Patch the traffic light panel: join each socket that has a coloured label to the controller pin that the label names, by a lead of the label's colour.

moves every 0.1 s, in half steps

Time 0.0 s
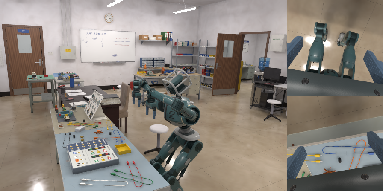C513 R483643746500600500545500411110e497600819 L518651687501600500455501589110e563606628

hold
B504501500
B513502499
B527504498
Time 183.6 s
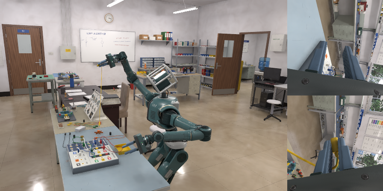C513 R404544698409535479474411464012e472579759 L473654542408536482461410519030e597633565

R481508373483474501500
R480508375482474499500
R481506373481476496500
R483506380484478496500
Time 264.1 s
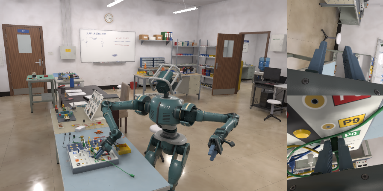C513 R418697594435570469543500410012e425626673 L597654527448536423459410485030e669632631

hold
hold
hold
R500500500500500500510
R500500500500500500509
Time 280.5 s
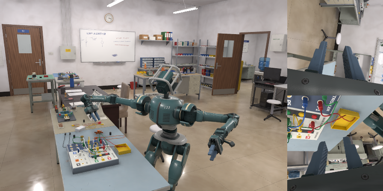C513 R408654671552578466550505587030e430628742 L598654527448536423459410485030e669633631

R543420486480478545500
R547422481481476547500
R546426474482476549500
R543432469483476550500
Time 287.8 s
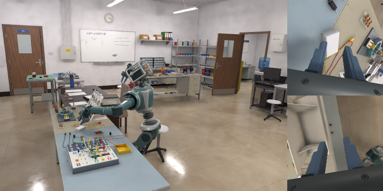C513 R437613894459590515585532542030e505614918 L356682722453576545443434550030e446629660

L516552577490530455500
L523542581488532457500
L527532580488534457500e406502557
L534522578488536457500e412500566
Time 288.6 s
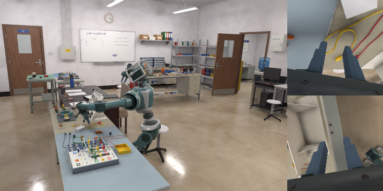C513 R437613894459590515585532542030e505614918 L368691755530589536452481586030e408630687

L547470579492540462500
L548462577492538465500
L548454577493538466500
L548446577495538468500
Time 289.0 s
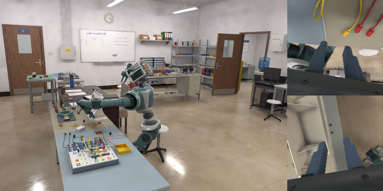C513 R437613894459590515585532542030e505614918 L378683772560578518476496597030e397630709

L547446576497536470500
L548470566499530475500
L546506548501522482500e492510561
L541558524500512492500
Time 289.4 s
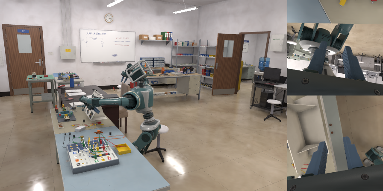C513 R437613894459590515585532542030e505614918 L388677786576565501498500600030e393632727

L534596507500504497500
L528606499
L520592499
L511568500
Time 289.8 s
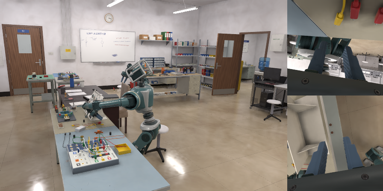C513 R437613894459590515585532542030e505614918 L394697787577564500500500600030e394641728

L504546501
L500522500
hold
hold
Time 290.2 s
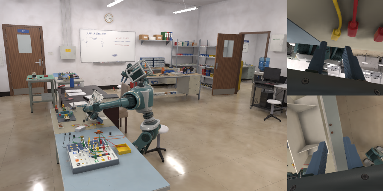C513 R437613894459590515585532542030e505614918 L395703787577564500500500600030e394644729

hold
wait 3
L499498499
hold
hold
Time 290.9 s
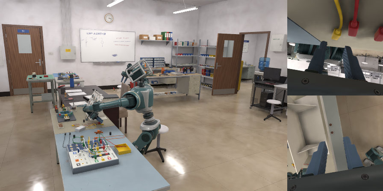C513 R437613894459590515585532542030e505614918 L395703787577564500500500600030e394644729

hold
L501506499500502500500
L503514497500504500500
L503518497500504500500
L503518497500504500500
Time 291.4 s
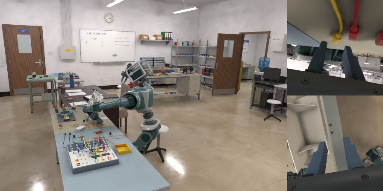C513 R437613894459590515585532542030e505614918 L395705787577564499502500600030e394645730

L501518499
L500518500
L500516500
L500512500
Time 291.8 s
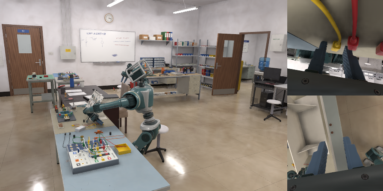C513 R437613894459590515585532542030e505614918 L395709786577564498503500600030e395647731

L500508500
hold
hold
L500506500499500501470
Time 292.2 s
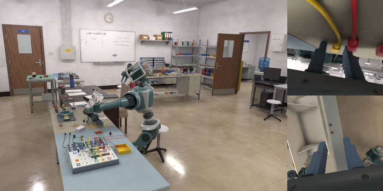C513 R437613894459590515585532542030e505614918 L395709786577564498503500600029e395648731

hold
hold
hold
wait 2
L501504496
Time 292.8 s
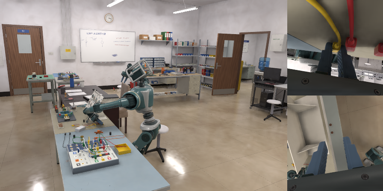C513 R437613894459590515585532542030e505614918 L395709787577564498503500600012e395647732

L501488496
L498466496
L493434496503500506500e491458478
L486412492505502513500e492440465
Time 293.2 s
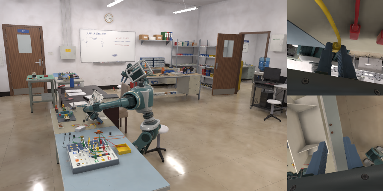C513 R437613894459590515585532542030e505614918 L395702786575566498503500600012e394643729

L477404487506502517500e494436462
L468404484508502521500
L463408482508504527500
L461410480508504529500
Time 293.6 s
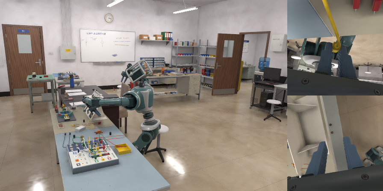C513 R437613894459590515585532542030e505614918 L388682783564577500506495600012e394630720

L462410479510504531500
L464408480511504532500
L470408483511504535500
L473406485511504538500e520442464
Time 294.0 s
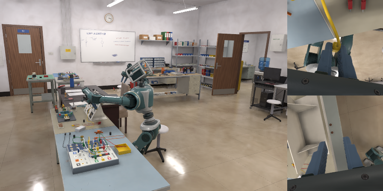C513 R437613894459590515585532542030e505614918 L381662779543590505510489599012e396619712

L478408488511506541500
L483406492511506541500
L487406493513504542500
L488404495512504543500
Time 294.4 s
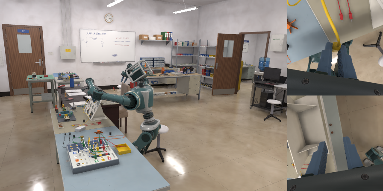C513 R437613894459590514585532542030e505614918 L377642776514598512518485597012e401608705

L493406496512506543500
L494406497512506543500e526462475
L497404497513506545500e529462475
L497404497512506546500
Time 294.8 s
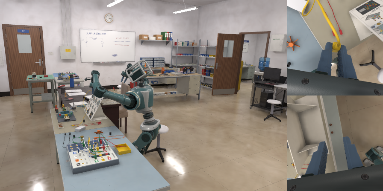C513 R437613894459590515585532542030e505614918 L375622776482596521527484595012e407600700

L499404499512504546500
L496406499510504545500
L496406499510504545500
L497406497510504545500
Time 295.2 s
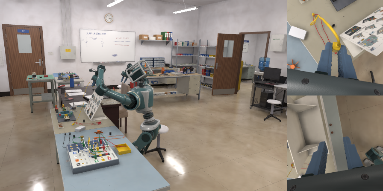C513 R437613894459590515585532542030e505614918 L374604775455585528534487593012e412595696

L497404497510504545500e522478485
L497402497510504545500e522478488
L496402499509504544500e518482492
L496402499507504542500e515484495
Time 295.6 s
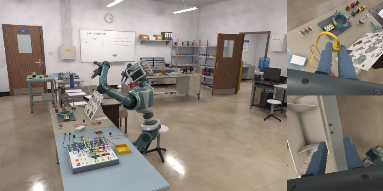C513 R437613894459590515585532542030e505614918 L374580775429560536541494591012e416591694

L496402499509504541500
L499400499507502539500
L497400497507502537500
L497402497507502534500
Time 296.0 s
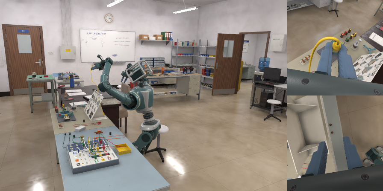C513 R437613894459590515585532542030e505614918 L373559775416536540544502590012e418587695

L497408497507500528500
L497418497504500523500
L497434500502500518500
L497448500502500513500
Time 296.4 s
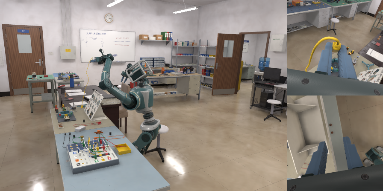C513 R437613894459590515585532542030e505614918 L372541774411520541543507590012e420583698

L500464500502500510500
L500476500
L499488499
hold
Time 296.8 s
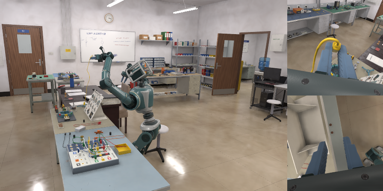C513 R437613894459590515585532542030e505614918 L372536774410516541543508590012e420581699

L500500500
hold
hold
hold
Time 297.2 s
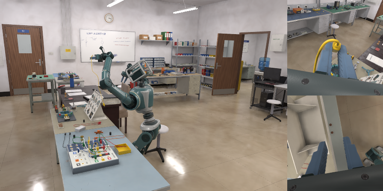C513 R437613894459590515585532542030e505614918 L372536774410516541543508590012e420581699

hold
hold
hold
hold
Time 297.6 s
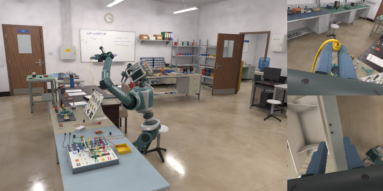C513 R437613894459590515585532542030e505614918 L372536774410516541543508590012e420581699

hold
hold
hold
hold
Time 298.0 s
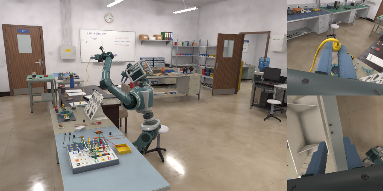C513 R437613894459590515585532542030e505614918 L372536774410516541543508590012e420581699

hold
hold
hold
hold
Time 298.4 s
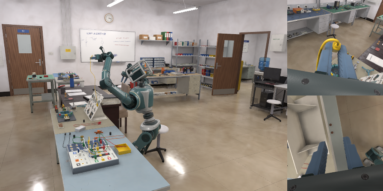C513 R437613894459590515585532542030e505614918 L372536774410516541543508590012e420581699

hold
hold
hold
hold
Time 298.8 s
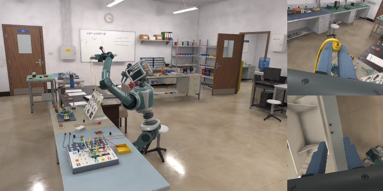C513 R437613894459590515585532542030e505614918 L372536774410516541543508590012e420581699

hold
hold
hold
hold
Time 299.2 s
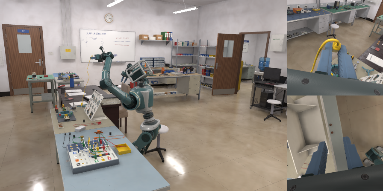C513 R437613894459590515585532542030e505614918 L372536774410516541543508590012e420581699

hold
hold
hold
hold
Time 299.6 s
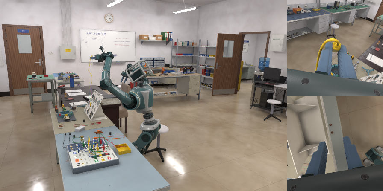C513 R437613894459590515585532542030e505614918 L372536774410516541543508590012e420581699

hold
hold
hold
hold
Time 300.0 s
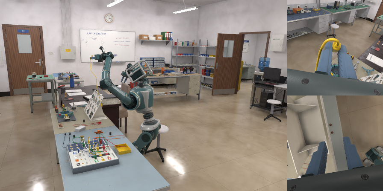C513 R437613894459590515585532542030e505614918 L372536774410516541543508590012e420581699

hold
hold
hold
hold
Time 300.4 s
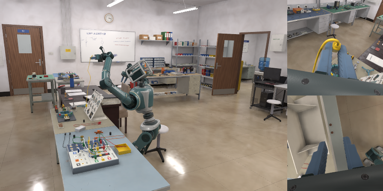C513 R437613894459590515585532542030e505614918 L372536774410516541543508590012e420581699

hold
hold
hold
hold
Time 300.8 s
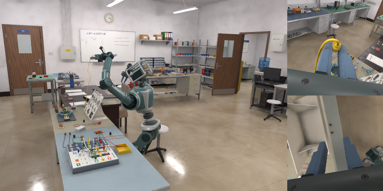C513 R437613894459590515585532542030e505614918 L372536774410516541543508590012e420581699

hold
hold
hold
hold
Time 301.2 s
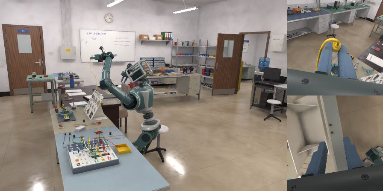C513 R437613894459590515585532542030e505614918 L372536774410516541543508590012e420581699

hold
hold
hold
hold
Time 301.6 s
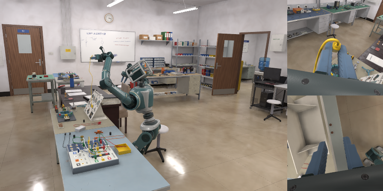C513 R437613894459590515585532542030e505614918 L372536774410516541543508590012e420581699

hold
hold
hold
hold
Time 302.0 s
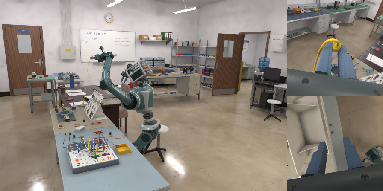C513 R437613894459590515585532542030e505614918 L372536774410516541543508590012e420581699

hold
hold
hold
hold
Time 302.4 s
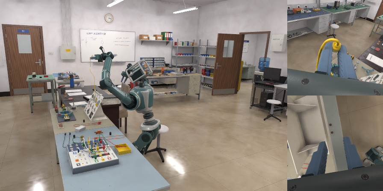C513 R437613894459590515585532542030e505614918 L372536774410516541543508590012e420581699

hold
hold
hold
hold
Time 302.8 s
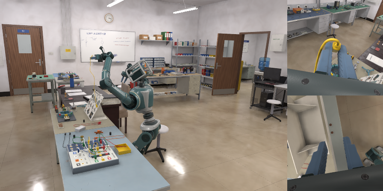C513 R437613894459590515585532542030e505614918 L372536774410516541543508590012e420581699

hold
hold
hold
hold
